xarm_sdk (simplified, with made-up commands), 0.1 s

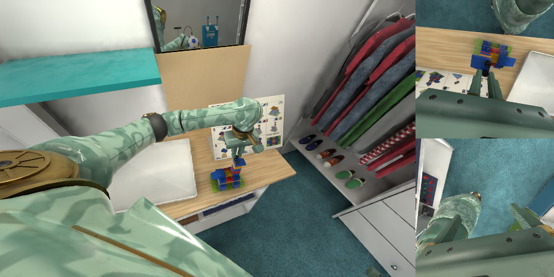R 247 -329 -5, 0 0 -100, 0 -100 0, 110. L 458 113 193, 1 -1 -100, -67 74 -1, 15. Base. Head 31 47. Camera 112 41 646, 58 35 -73, 51 -86 0
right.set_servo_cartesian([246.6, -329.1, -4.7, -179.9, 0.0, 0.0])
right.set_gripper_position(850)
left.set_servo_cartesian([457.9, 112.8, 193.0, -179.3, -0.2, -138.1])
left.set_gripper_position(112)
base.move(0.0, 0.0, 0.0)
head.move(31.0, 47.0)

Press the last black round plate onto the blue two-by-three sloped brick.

right.set_servo_cartesian([246.4, -329.1, -4.3, -180.0, 0.0, 0.0])
left.set_servo_cartesian([457.7, 113.7, 190.8, -179.1, -0.2, -138.2])
left.set_gripper_position(0)
base.move(0.1, -0.1, 0.0)
head.move(30.8, 47.0)
